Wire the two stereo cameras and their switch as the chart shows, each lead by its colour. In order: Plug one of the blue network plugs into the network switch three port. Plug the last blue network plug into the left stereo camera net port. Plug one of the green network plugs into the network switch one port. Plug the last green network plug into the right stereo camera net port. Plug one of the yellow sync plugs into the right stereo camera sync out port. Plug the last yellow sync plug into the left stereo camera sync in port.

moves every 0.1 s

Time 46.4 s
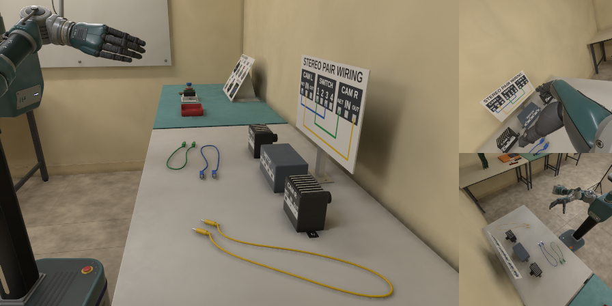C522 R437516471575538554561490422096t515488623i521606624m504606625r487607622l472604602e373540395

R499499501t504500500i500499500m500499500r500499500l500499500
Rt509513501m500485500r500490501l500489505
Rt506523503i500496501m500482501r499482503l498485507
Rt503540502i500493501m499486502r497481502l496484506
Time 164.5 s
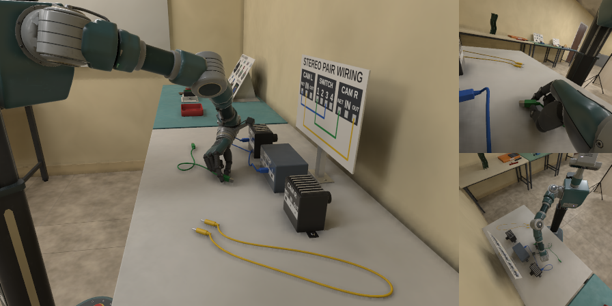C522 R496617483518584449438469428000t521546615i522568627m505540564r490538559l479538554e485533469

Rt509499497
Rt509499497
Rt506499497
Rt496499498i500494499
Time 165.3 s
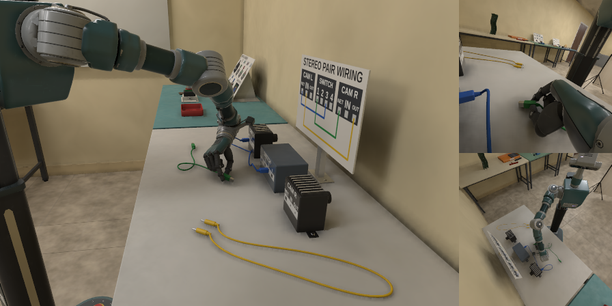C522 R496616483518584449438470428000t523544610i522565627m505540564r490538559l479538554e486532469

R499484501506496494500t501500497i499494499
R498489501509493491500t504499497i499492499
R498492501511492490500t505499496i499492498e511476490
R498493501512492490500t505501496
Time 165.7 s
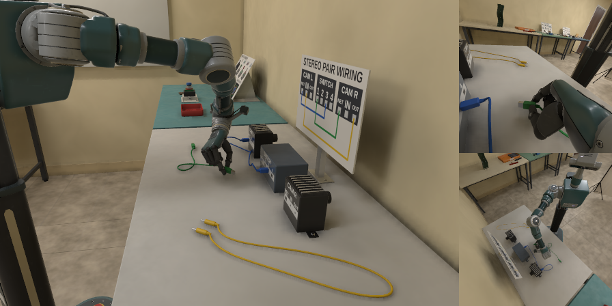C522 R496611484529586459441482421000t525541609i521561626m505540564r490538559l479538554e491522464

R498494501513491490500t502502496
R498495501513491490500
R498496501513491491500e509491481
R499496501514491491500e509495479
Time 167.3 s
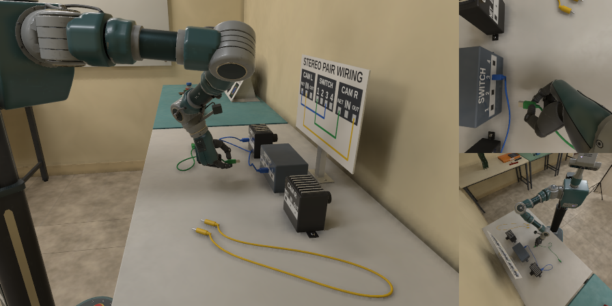C522 R499606490560559554494571429000t528540605i521559626m505540564r490538559l479538554e501515426

R502500502516490498500e497510463
R503499503516491498500
R505499504515492499500
R507499506512493499500
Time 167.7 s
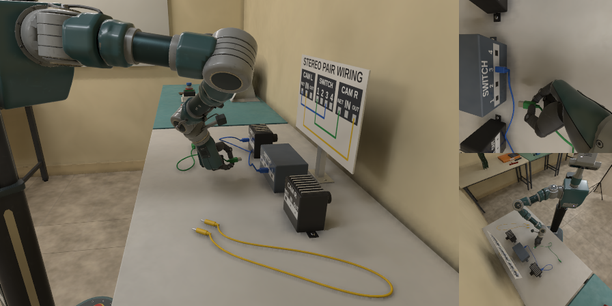C522 R500606493552541575505586450000t528540605i521559626m505540564r490538559l479538554e500519413

R512499506
R514499506
R509499504500499500500
R503500502
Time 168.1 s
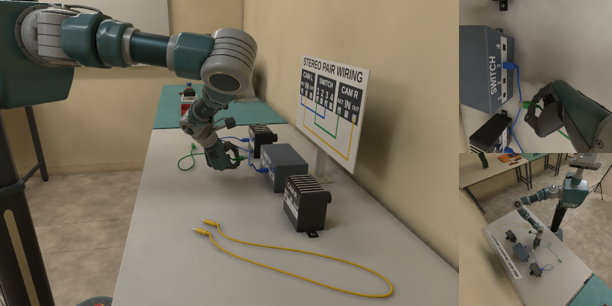C522 R505606495550536579507589455000t528540605i521559626m505540564r490538559l479538554e500518410

hold
hold
hold
R493493499
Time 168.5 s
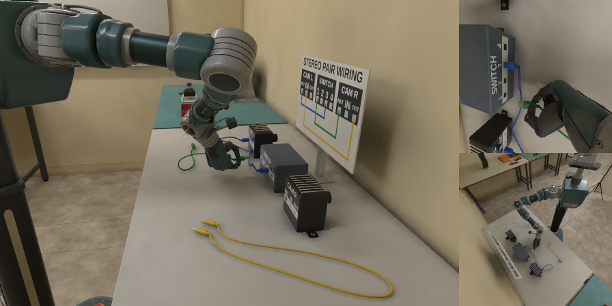C522 R506606495550536579507589455000t528540605i521559626m505540564r490538559l479538554e500518410

R487487498
R482481497
R479480497
R481482498
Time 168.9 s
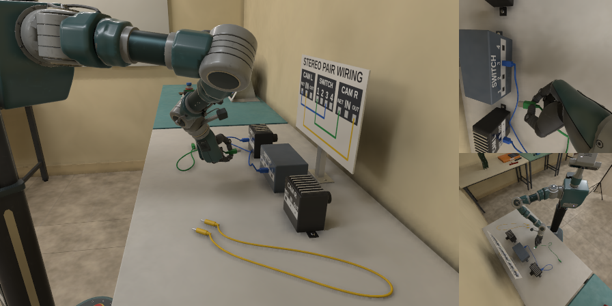C522 R498598494549536579507589455000t528540605i521559626m505540564r490538559l479538554e499517408

R486486498
R492492499
hold
hold
hold
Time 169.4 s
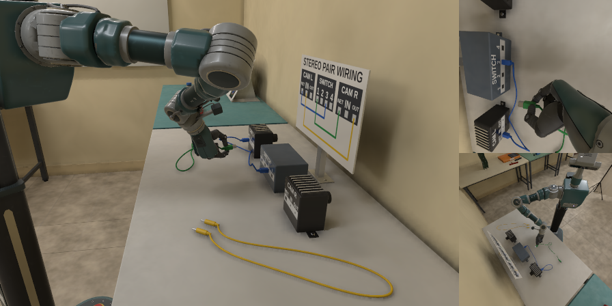C522 R496595494550536579507589455000t528540605i521559626m505540564r490538559l479538554e499516407

B501502500
B505507500
B510514500
B516522500
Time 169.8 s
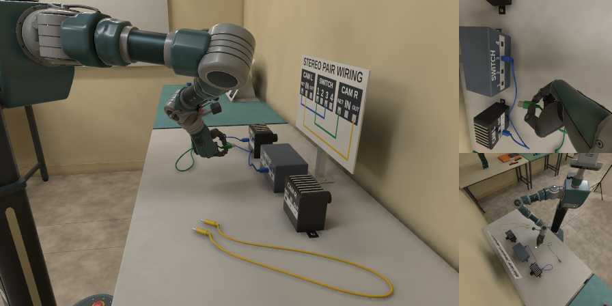C522 R495595496550536579507589455000t528540605i521559626m505540564r490538559l479538554e498516411

B521530500
B526537500
B530542500
B533547500
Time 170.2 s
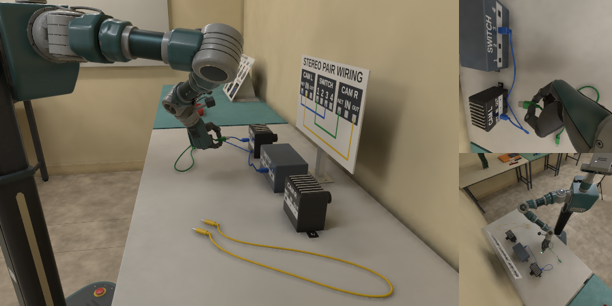C522 R489595517550536579507589455000t528540605i521559626m505540564r490538559l479538554e494516428

B536551500
B538554500
B540557500
B541558500
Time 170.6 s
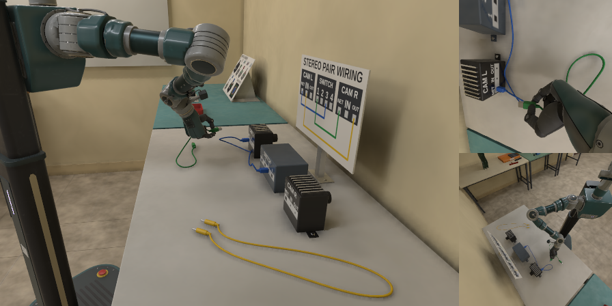C522 R482595544550536579507589455000t528540605i521560626m505540564r490538559l479538554e486516455

B542559500
B541558501
B540557501
B538554500
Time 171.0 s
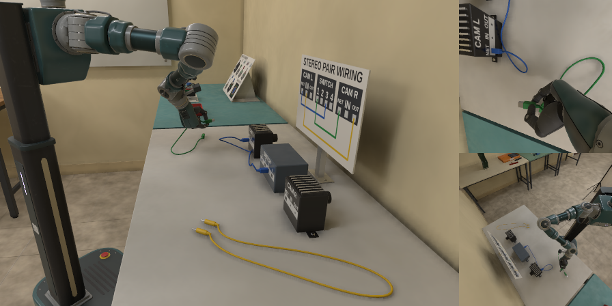C522 R475595570549536579507589455000t528540605i521560626m505540564r490538559l479538554e479516484

B536550500
B533546500
B529541500
B524535500
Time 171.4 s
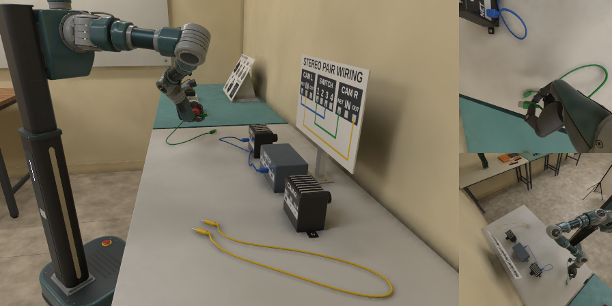C522 R468595596549536579507589455000t528540605i521560626m505540564r490538559l479538554e472516507

B519527500
B515520500
B510513500
hold
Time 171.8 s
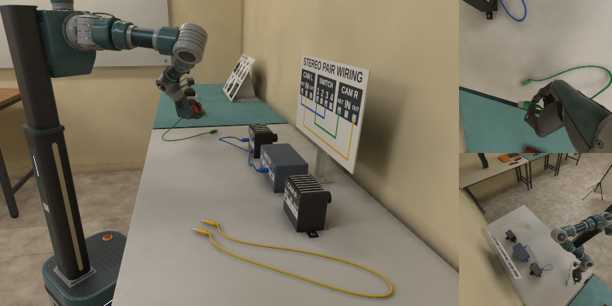C522 R466595605549536579507589455000t528540605i521560626m505540564r490538559l479538554e469516518

hold
hold
hold
hold
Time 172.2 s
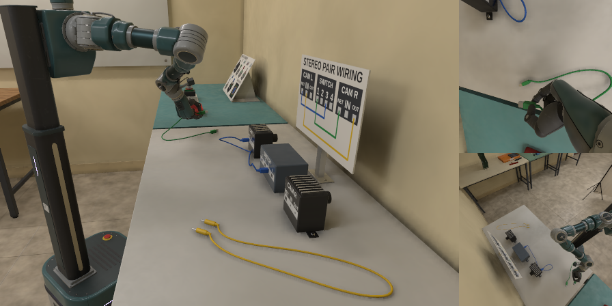C522 R466595604549536579507589455000t528540605i521560626m505540564r490538559l479538554e469516518

hold
hold
hold
hold
R500499489498501499500
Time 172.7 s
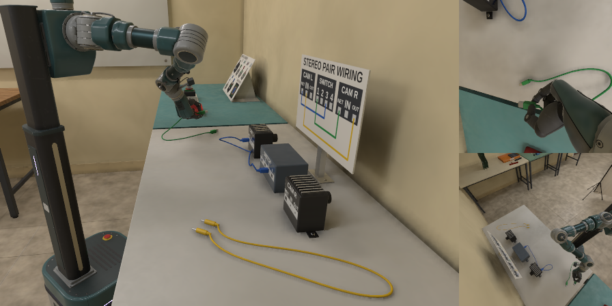C522 R466595605549536579507589455000t528540605i521560626m505540564r490538559l479538554e469516519

R501499476495503499500
R503499462491505498500
R504500454488507497500
R505500451486508497500
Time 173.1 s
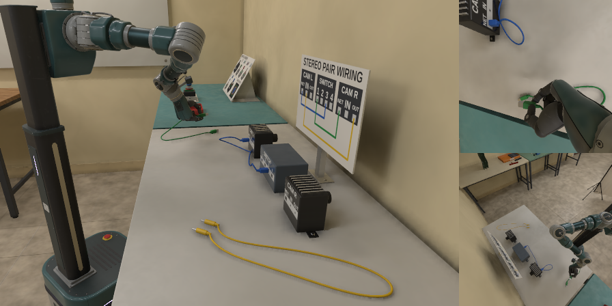C522 R468595590555544571506583444000t528540605i521560626m505540564r490538559l479538554e467515510

R505499452484509498500
R504498455484509498500
R504499458483509498500
R504499461483510498500
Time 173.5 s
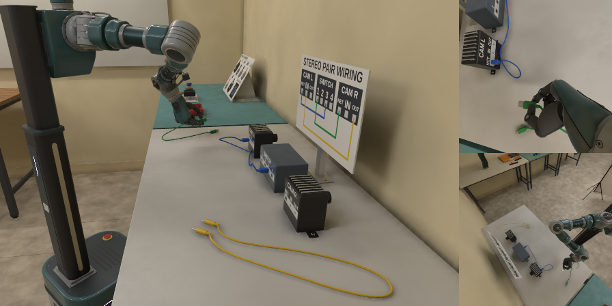C522 R470596570564556552500568426000t528540605i521560626m505540564r490538559l479538554e464514502

R504499462483510499500
R504499463483510500500
R504499464483509501500
R504499465484509501500
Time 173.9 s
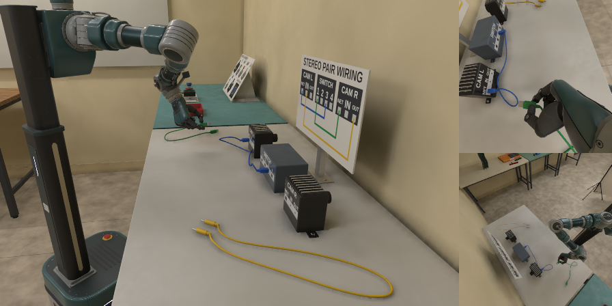C522 R472596555569565531491550414000t528540605i521560626m505540564r490538559l479538554e463514499

R504499466484510501500
R503499466483510502500
R504499466483509503500
R504500466484509503500
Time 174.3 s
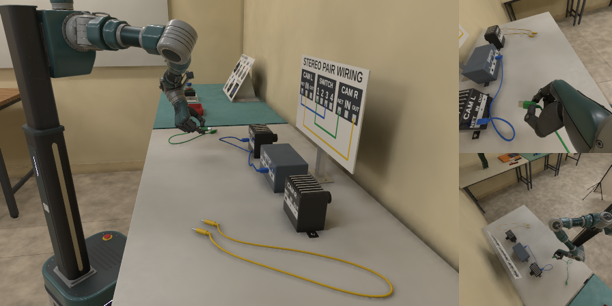C522 R474595538569572502477525406000t528540605i521559626m505540564r490538559l479538554e462514497

R504500465484510503500
R505499465484510504500
R505499465484509505500
R505501464484509505500
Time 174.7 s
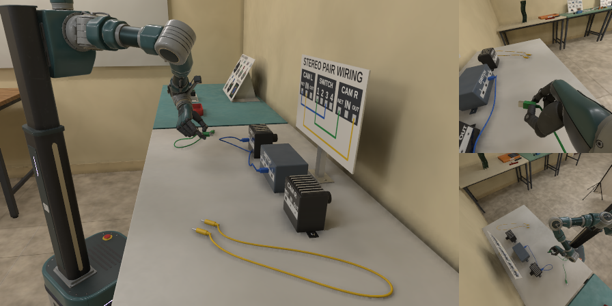C522 R477595522563574476463501407000t528540605i521559626m505540564r490538559l479538554e461514496

R505503463484509505500
R505505462485509506500
R506507461485509507500
R506511459485509507500
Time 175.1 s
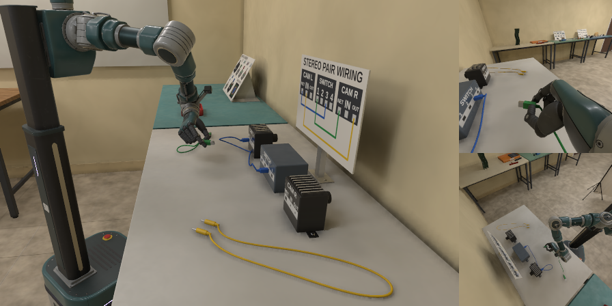C522 R479598505552571452453477415000t528540605i521559626m505540564r490538559l479538554e460515495

R506515457486509508500
R507519456487508508500
R507521457488508507500
R505519463491506506500
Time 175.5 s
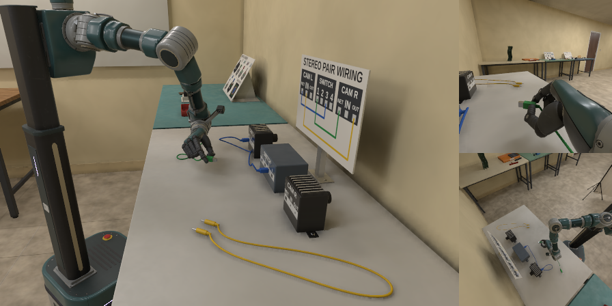C522 R481604488539566435447458426000t528540605i521559626m505540564r490538559l479538554e462519499

R503515472494504504500
R501512481496502502500e500511504
R501510486498501501500e499511502
R501510489
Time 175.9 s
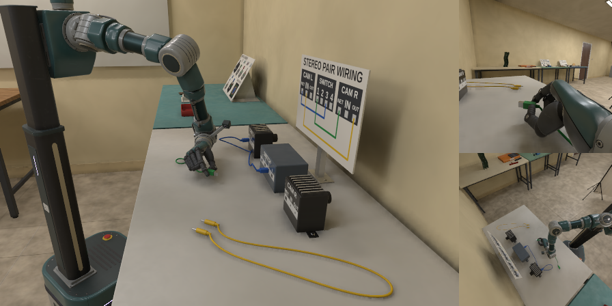C522 R483611476531561427446449434000t528540605i521559626m505540564r490538559l479538554e462523501

R500511491
R499513494
R499512496
R499508499
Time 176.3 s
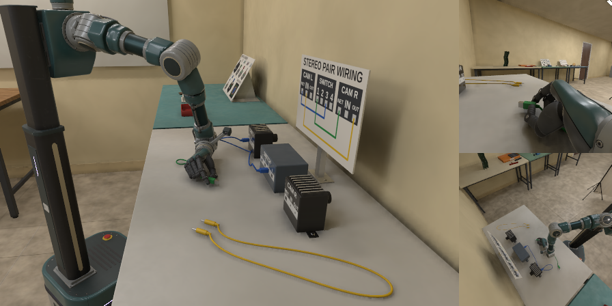C522 R483616473531561427446449433000t528540605i521559626m505540564r490538559l479538554e463527503

hold
Rt500501498
Rt499500497
Rt499495507i500508500
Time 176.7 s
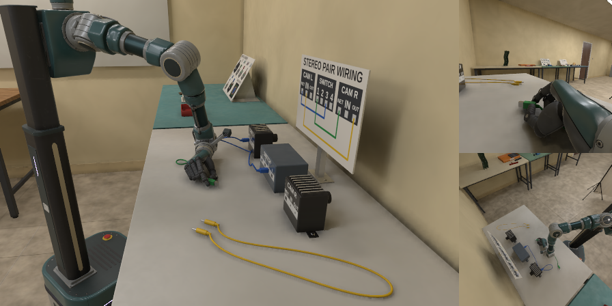C522 R483617473531561428446449433000t529541604i521559626m505540564r490537558l479538554e463527504

Rt497510509i500510501
Rt497510509i499511501
Rt496509508i500513501
Rt499508506i500513500
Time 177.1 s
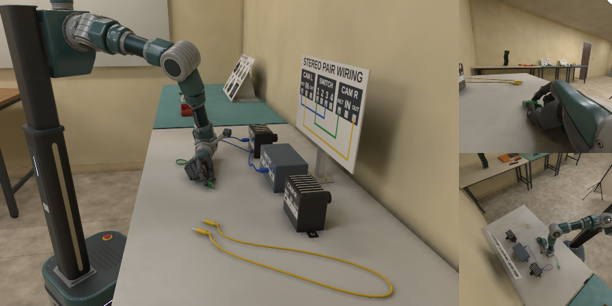C522 R483617473531562428446449433000t527549614i521573627m505540564r490538558l479538554e463527504

Rt501508504i501513499
Rt497509501i501512499
Rt497502500i500506499
R499499500t498498500i500501500
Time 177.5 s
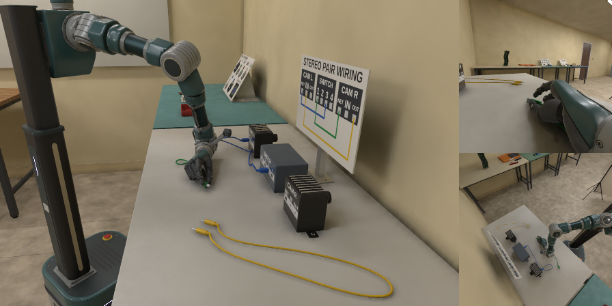C522 R483617473531561428446449433000t525557619i522587626m505540564r490538558l479538554e463527504

hold
hold
hold
hold
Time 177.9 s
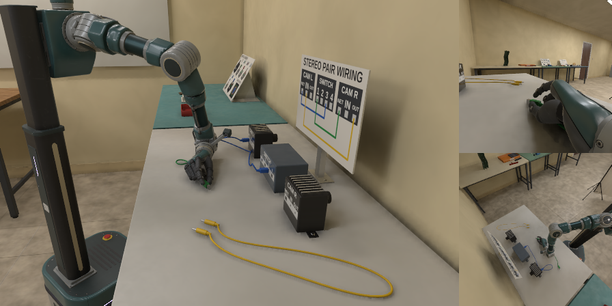C522 R483617473531561428446449433000t524554619i521586626m505540564r490538558l479538554e463527504

hold
R501490501
R505480503501499500500
R511477507503496501500
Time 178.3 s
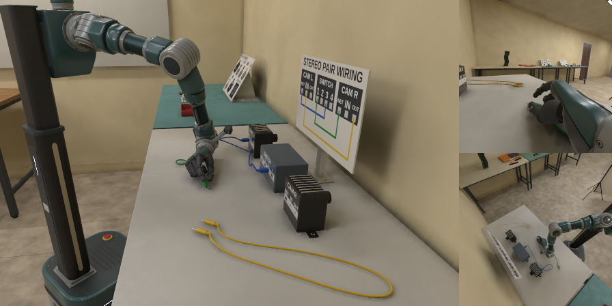C522 R485613474531562428446449433000t524554619i521586626m505540564r490537558l479538554e462524501

R516480510505492501500
R520484513506488502500
R522486513507485503500
R522488513508484503500
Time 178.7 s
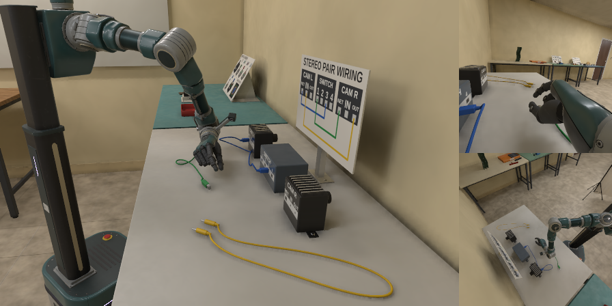C522 R492607479538568437457453423000t524554619i521586626m505540564r490537558l479538554e460518495

R521489512509484503500
R521490512509485504500
R522490512508485505500
R524490514507484505500
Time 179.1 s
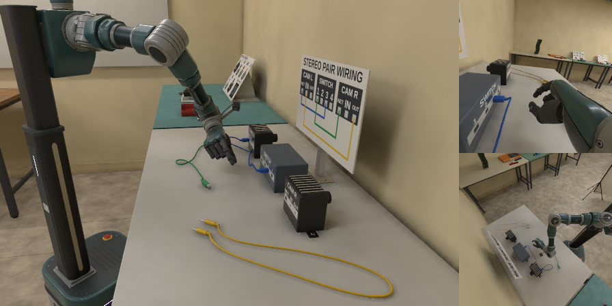C522 R502603484545578456478462410000t524554619i521586626m505540564r490537558l479538554e456513487

R526490515507485505500
R527491515505489504500
R527494514503493502500
R524500512502496501500
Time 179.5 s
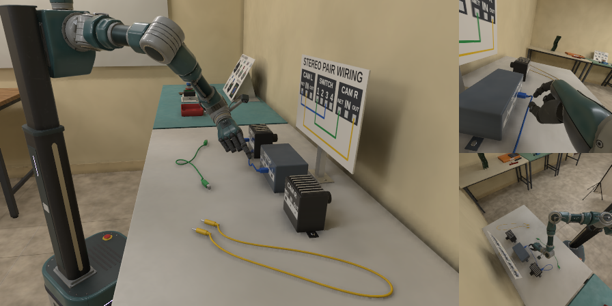C522 R515600492546584472499470405000t524554619i521586626m505540564r490537558l479538554e454512485

R519506509
R510512505
R503517502
R498520499
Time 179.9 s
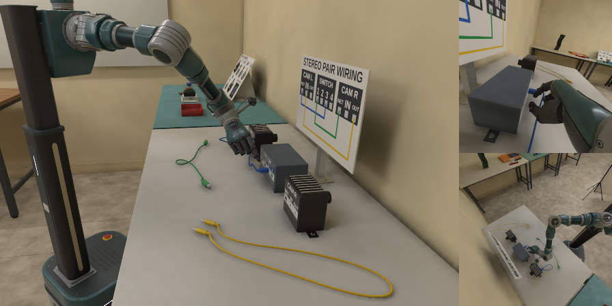C522 R521605494546585474500470405000t524554619i521586626m505540564r490537558l479538554e458514491

R497520499
R494519499
R491516499
R487513498
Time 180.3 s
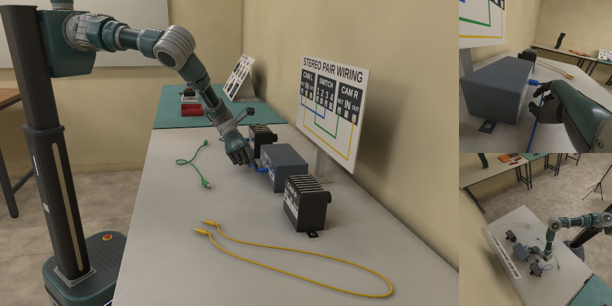C522 R519614494546585474500470405000t524554619i521586626m505540564r490537558l479538554e460518495

R485510498e503501505
R482507498
R481504498
R478502496
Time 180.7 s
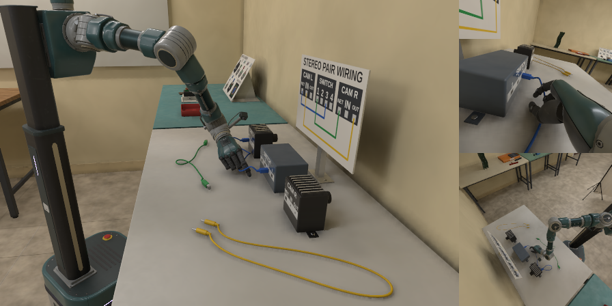C522 R514617493547585474500470404000t524554619i522586626m505540564r490537558l479538554e460517495

R477501496
R477499496
R477496496
R480488497
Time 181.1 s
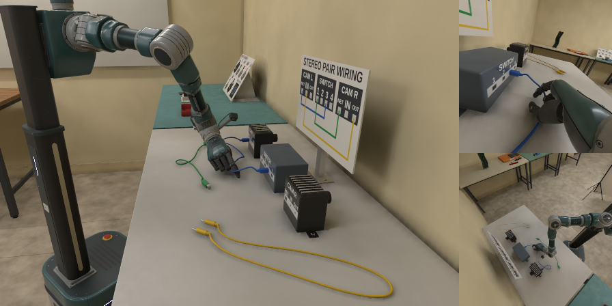C522 R505617492546585474500470404000t524554619i522586626m505540564r490537558l479538554e458516491

R484479496
R489477496
R493481497
R496488499
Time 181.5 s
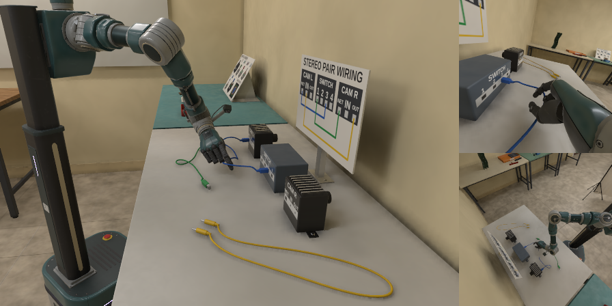C522 R499609490546585474500471404000t524554619i522586626m505540564r490537558l479538554e453512484

hold
R498498500
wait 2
R499499501
hold
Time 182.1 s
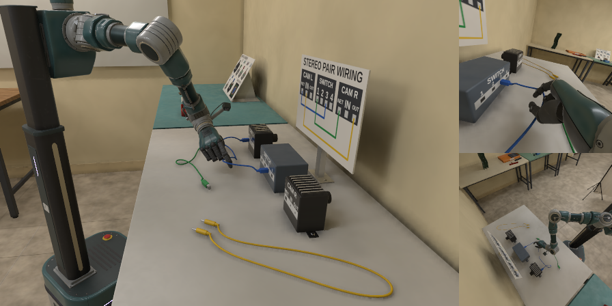C522 R498607490546585474500470404000t524554619i522586626m505540564r490537558l479538554e452512483

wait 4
R499498500
hold
hold
hold
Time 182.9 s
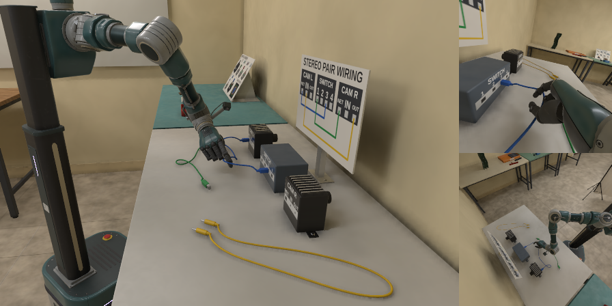C522 R499607490546585474500470404000t524554619i522586626m505540564r490537558l479538554e452512483

R498489500
R497479500
R492473498
R486474498500501499500e485490485
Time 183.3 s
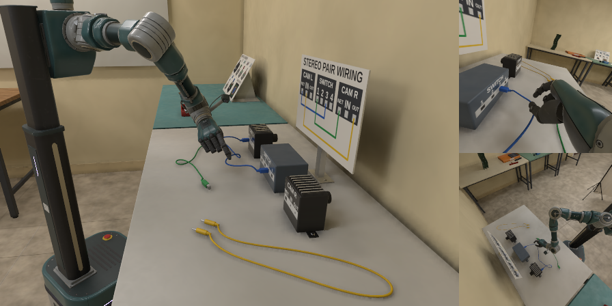C522 R497599490546585474500471404000t524554619i522586626m505540564r490537558l479538554e448509478

R482481497499505499500e490493491
R481490498499510500500e497498498
R485496499500514500500e503503504
R490498500500517500500e508504507
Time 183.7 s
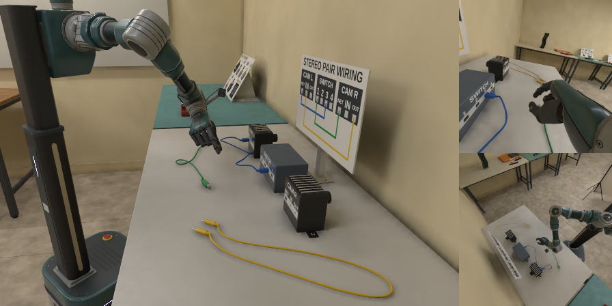C522 R490595489542584467485470406000t524554619i522586626m505540564r490537558l479538554e446508476

R493499500500518500500e510505510
R493500500500519500500e510504511
R494500500500519500500
R494500499500518500500
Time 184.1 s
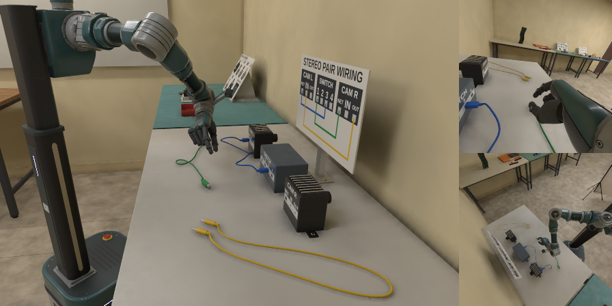C522 R487595488532584456460470413000t524554619i522586626m505540564r490537559l479538554e450510480

R494500499500518500500
R494500498500518500500
R495501499500518500500
R495501498500518500500
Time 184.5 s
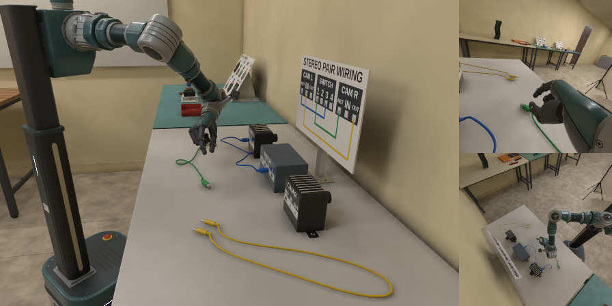C522 R485595487521584450442470425000t524554619i521586626m505540564r490537558l479538554e453511483

R495501498500518500500
R495501498500518500500
R495502497500518500500
R494503496500518500500
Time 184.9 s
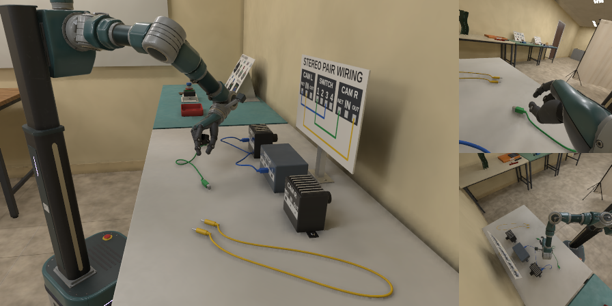C522 R483596486507584446424470443000t524554619i522586626m505540564r490537558l479538554e455512486

R494504495500518500500
R494506495500516500500
R496511493500510500500
R498514492
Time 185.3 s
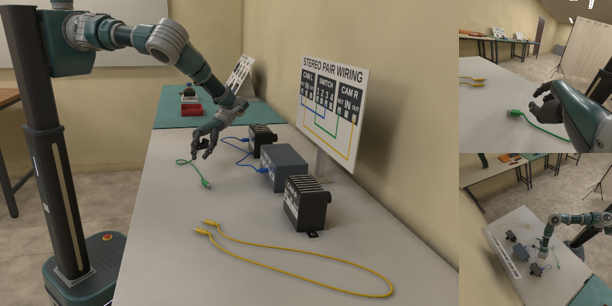C522 R481599484496583445413469461000t524554619i522586626m505540564r490537558l479538554e456513488

R499510494
hold
hold
R498500500
hold
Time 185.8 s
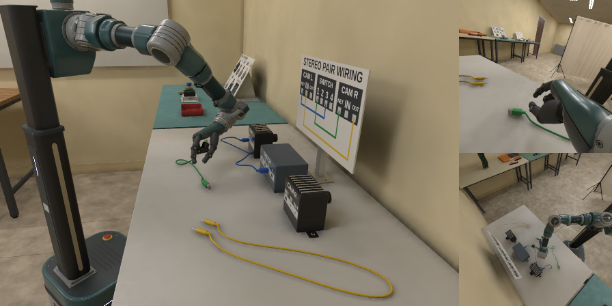C522 R481602482495583445413469461000t524554619i522586626m505540564r490537558l479538554e457514489

hold
R499499500
hold
R499500499
R500508495500497500500
R501516490501494500500
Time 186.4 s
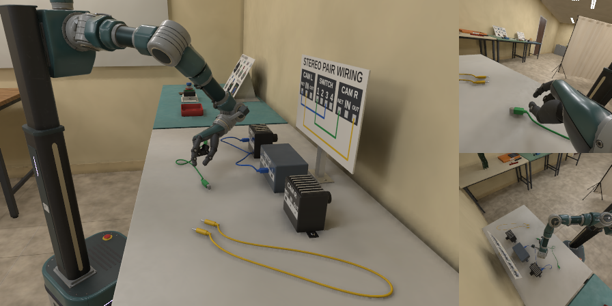C522 R481605481497584445414469458000t524554619i522586626m505540564r490537558l479538554e457514490

R502520487501493500500
R503520487500493500500
R502517491500495500500
R502514494
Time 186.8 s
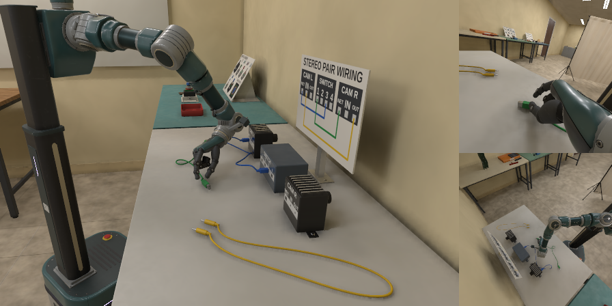C522 R483613476501584445418469452000t524554619i522586626m505540564r490537558l479538554e459517493

R501511496
R501510497
R500506498
R499503499
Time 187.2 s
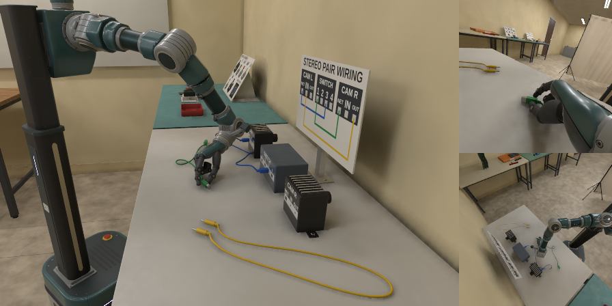C522 R484617475501584446418469452000t524554619i522586626m505540564r490537558l479538554e460519496

hold
hold
R499499500
hold
